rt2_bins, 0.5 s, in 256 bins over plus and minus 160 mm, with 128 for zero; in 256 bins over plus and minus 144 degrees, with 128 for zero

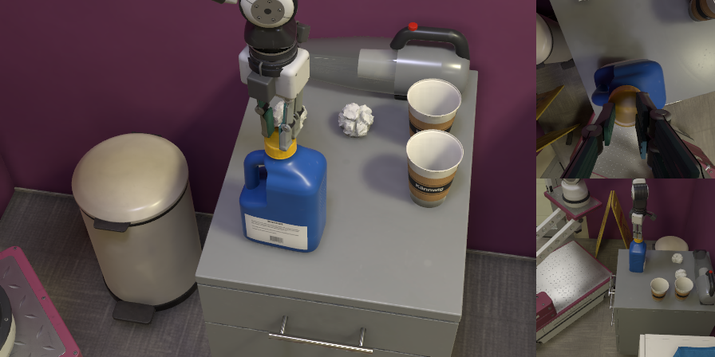R 358 -518 240, 0 -1 -100, -88 -47 0, 23. Camera -355 -77 1125, 56 -33 -76, -55 -83 -5

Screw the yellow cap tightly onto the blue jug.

0 128 128 128 128 128 128 198
